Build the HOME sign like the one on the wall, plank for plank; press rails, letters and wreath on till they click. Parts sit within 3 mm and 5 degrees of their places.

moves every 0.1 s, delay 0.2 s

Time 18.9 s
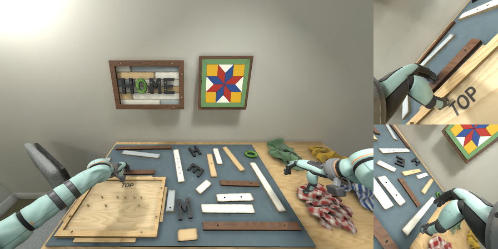C533 R595601316500600500483500598058t513504605i518575606m503575605e636560230 L420648354500600503500503400047t513490604i518431605m503431605e386598264 E500527

hold
L499507499t500495501i500505501m500504501
L499508499t500495500
Lt500495500i500505500m500504500
Lt500496500i500505500m500505500
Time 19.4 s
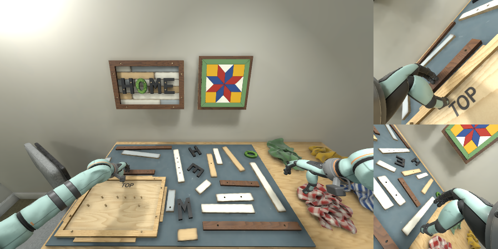C533 R595602316500600500483500598058t513504605i518575606m503575605e636560230 L420648354500600504500504400044t513489605i517432605m503432605e386598264 E500527

Lt500501500
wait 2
Li501505500m501505500
hold
Lm501500500
Lt500496500i500502500m500501500
Lt501492499i500505500m500502500
Lt501487498i500508499m500504499
Lt501487498i500510499m500505500
Lt501487498i500511499m500505500
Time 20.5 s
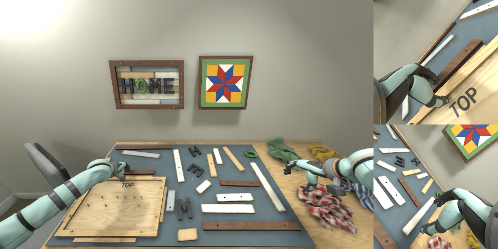C533 R595602316500600500483500598058t513504605i518575606m503575605e636560230 L420648355500600504500504400041t513486604i517433605m503433605e386598264 E500527

Lm500505500
Lt501488498i500511499
Lt500491499i500509500m500504500
Lt500493499i500508500m500503500
Lt500494499i500507500
Lt500493499
Lt500492499i500508499m500504500
Lt501490499i500509499
Lt501489498i500510499m501505499
hold
Lt501488498i500511499
Lt501487498
Li500507500m500502500
hold
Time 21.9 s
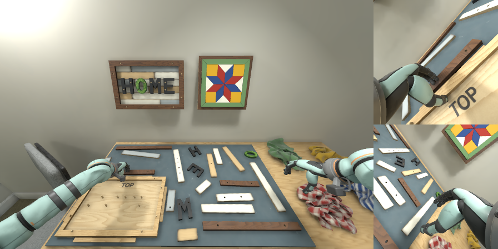C533 R595601316500600500483500598058t513504605i518575606m503575605e636560230 L420648355500600504500504400038t513485604i517433605m504436605e386598264 E500527

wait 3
Li500505500
hold
hold
Lt502489498
hold
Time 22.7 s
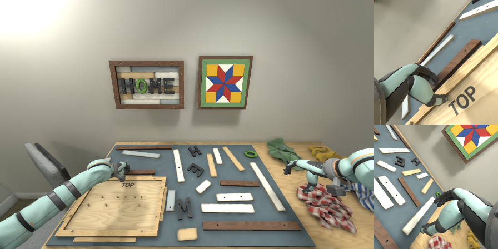C533 R595601316500600500483500598058t513504605i518575606m503575605e636560230 L420648354500600504500504400036t513483604i517431605m504438604e386598264 E500527

Li500503500
hold
L498507500
L498498500
L498488500i500504500m500501500
L499481501
L500481499
L500486498
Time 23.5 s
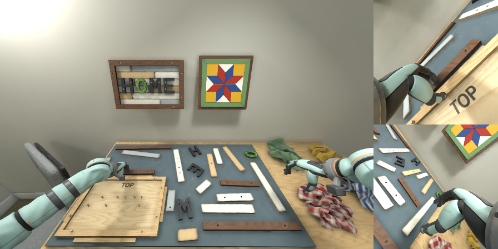C533 R595601316500600500483500598058t513504605i518575606m503575605e636560229 L420646353500600503500503400028t515476603i517433605m504438604e386597263 E500527

hold
hold
Lt499500500
hold
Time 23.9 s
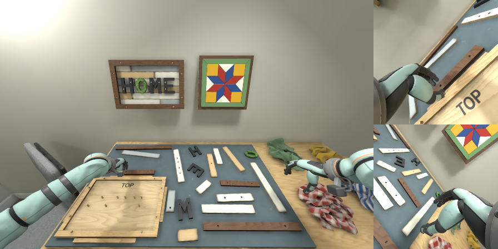C533 R595601315500600500483500598058t513504605i518575606m503575605e636560229 L420641353500600502500502400024t515472602i517434605m504438604e384594264 E500527

hold
L507492493505500500500
L516486486510499501500
L524492479513498503500
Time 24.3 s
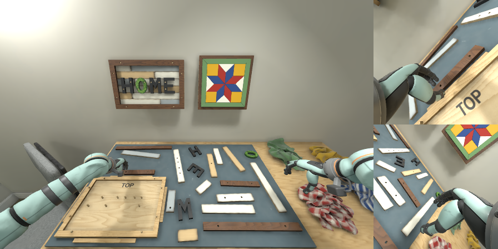C533 R595601315500600500483500598058t513504605i518575606m503575605e637560229 L420641353500600502500502400024t514472602i517434605m504438604e385594263 E500527

L530501475515498503500
L527507478512499501500
L520509485506500500500e509516488
L510507492502500500500e506507496
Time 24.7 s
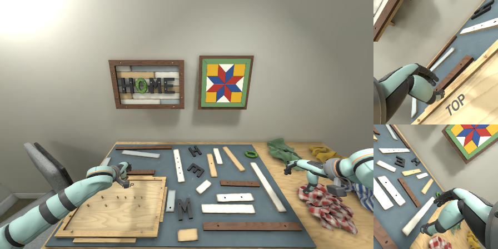C533 R595601315500600500483500598058t513504605i518575606m503575605e637560229 L430638346496598521502521402024t514472602i517434605m504438604e385601256 E500527

hold
hold
L500499499
hold
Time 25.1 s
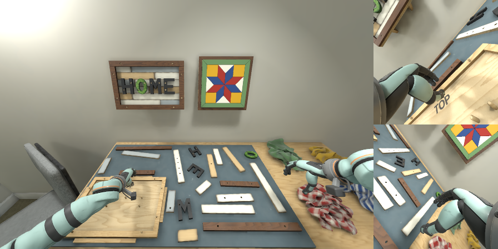C533 R595602316500600500483500598058t513504605i518575606m503575605e636560229 L435642343496596526502526404024t514472602i517434605m504438604e387606253 E500527

hold
hold
L500500499
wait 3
L506501494501500500500
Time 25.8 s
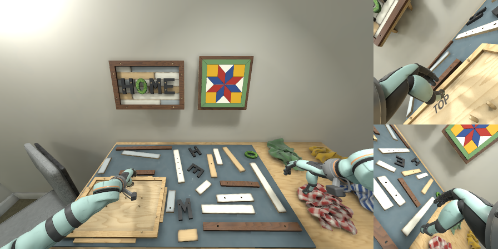C533 R595602316500600500483500598058t513504605i518575606m503575605e636560229 L435642342496596526502526403024t514472602i517434605m504438604e387606253 E500527

L511503491
L507501494501500501500
hold
L500499499
